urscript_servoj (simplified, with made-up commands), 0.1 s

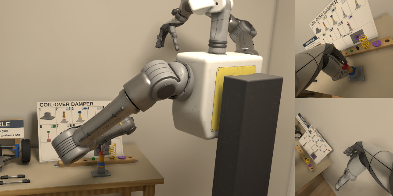R joints 94 74 -47 111 -94 98 -122, 525 -204 583, 0 0 -100, 100 0 0, 104, tips 9 -10 133, 25 112 135, 7 113 135, -11 113 131. L joints 32 39 -62 121 10 -88 77, 551 126 112, 0 1 -100, -100 -3 0, 19, tips 16 -33 133, 25 -68 134, 7 -68 135, -11 -43 69. Torso joints 831. Base. Camera -839 1092 734, 74 -64 -21, -65 -76 6
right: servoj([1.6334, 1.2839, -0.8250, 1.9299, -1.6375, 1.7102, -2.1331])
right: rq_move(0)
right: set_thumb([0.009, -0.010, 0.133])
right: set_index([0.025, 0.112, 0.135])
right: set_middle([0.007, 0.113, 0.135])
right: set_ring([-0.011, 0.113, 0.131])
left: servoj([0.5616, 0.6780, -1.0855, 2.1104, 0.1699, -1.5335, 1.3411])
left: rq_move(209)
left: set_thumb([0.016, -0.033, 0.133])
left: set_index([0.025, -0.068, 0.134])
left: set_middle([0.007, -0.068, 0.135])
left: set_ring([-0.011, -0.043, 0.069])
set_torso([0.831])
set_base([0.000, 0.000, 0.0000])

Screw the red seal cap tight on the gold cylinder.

right: servoj([1.6333, 1.2835, -0.8254, 1.9281, -1.6379, 1.7101, -2.1346])
left: servoj([0.6140, 0.8371, -1.1283, 2.1257, 0.3496, -1.1607, 1.0216])
left: rq_move(247)
left: set_thumb([0.018, -0.061, 0.122])
left: set_index([0.023, -0.053, 0.130])
left: set_middle([0.006, -0.053, 0.129])
left: set_ring([-0.011, -0.043, 0.066])
